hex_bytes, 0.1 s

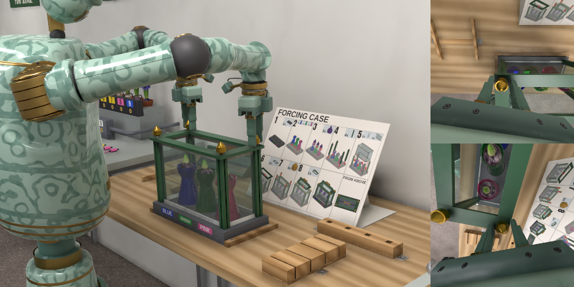R 88 350 1414, -1 100 1, 42 0 91, 35. L -95 351 1639, 0 100 0, 44 0 -90, 34. Base. Camera 600, -1 24 97, 100 5 0

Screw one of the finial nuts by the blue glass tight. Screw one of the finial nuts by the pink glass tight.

8058007FB8008027F6D498008008008027FD811D4B800800800
